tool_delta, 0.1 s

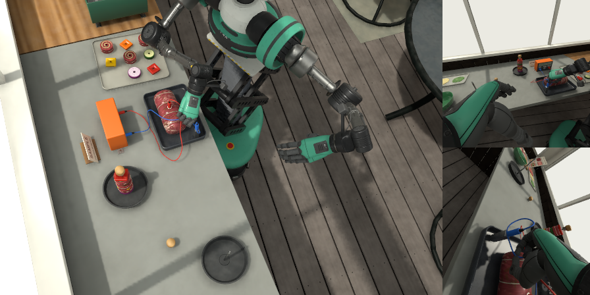R -5 1353 756, -32 95 0, -3 -1 -100, 0, tips 18 37 106, 19 52 108, 6 43 68, -10 40 60, -21 39 54. L 357 1116 562, -28 83 47, 89 4 45, 96, tips 15 12 123, 21 -106 124, 4 -106 125, -13 -107 122, -28 -104 102. Base. Camera 1422, 9 90 43, 99 -10 0

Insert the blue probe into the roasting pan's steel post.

R501485500500500500501t500506497i501494496m500500498r500500499l500500498 L501500500500500500500 B500500500
